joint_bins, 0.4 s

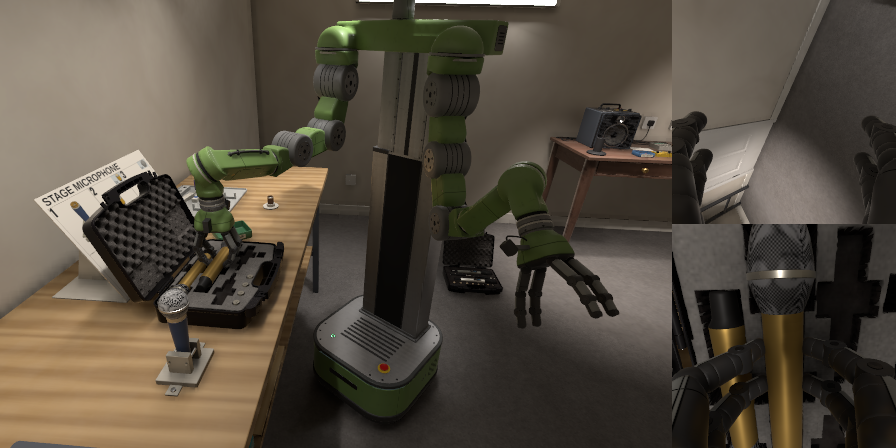R joints -7 18 55 27 44 -125 -75, 608 -134 65, -1 0 -100, -58 82 0, 26, tips 18 -21 146, 18 21 146, -18 22 146, -18 -20 146. L joints 52 11 4 122 145 110 155, 407 612 174, 45 56 -70, -28 -65 -71, 126, tips 18 74 147, 18 -74 147, -18 -74 147, -18 74 147. Torso joints 646. Base. Camera 1061 648 590, -69 -58 -44, -66 75 3

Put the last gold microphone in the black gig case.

128 128 128 128 128 128 128 64 128 114 133 128 147 135 128 146 134 128 109 135 128 128 128 128 128 128 128 255 128 128 128 128 128 128 128 128 128 128 128 128 128 128 128 128
